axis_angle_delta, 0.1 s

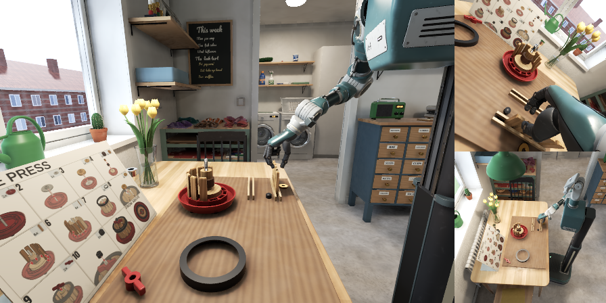R 322 -196 886, 0 1 -100, 98 21 0, 20, tips 15 29 124, 24 64 125, 7 65 125, -10 40 66, -22 40 59. Base. Camera 254 612 1136, 31 -92 -24, -95 -31 -1

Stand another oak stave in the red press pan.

position: -0.1 0.4 -0.7; rotation: 0.13 0.08 -0.99 0.5; thumb: 0.0 0.0 0.0; index: 0.0 0.0 0.0; middle: 0.0 0.0 0.0; ring: 0.0 0.0 -0.1; little: 0.1 0.0 -0.1
